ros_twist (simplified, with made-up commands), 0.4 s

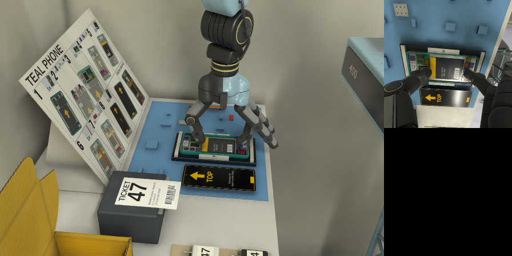R 384 -215 43, -1 -1 -100, -100 8 1, 72, tips 0 -49 174, 30 120 162, 0 46 177, -30 121 160. Camera 475 609 618, -2 -83 -55, -100 1 2

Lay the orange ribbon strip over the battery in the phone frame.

twist: {linear: {x: -0.002, y: -0.045, z: 0.029}, angular: {x: 0.02, y: 0.00, z: 1.27}}
gripper: {position: 0.084}
thumb: {thumb_x: 0.000, thumb_y: -0.001, thumb_z: -0.003}
index: {index_x: 0.000, index_y: 0.007, index_z: -0.007}
middle: {middle_x: 0.000, middle_y: 0.002, middle_z: -0.005}
ring: {ring_x: 0.000, ring_y: 0.002, ring_z: -0.004}
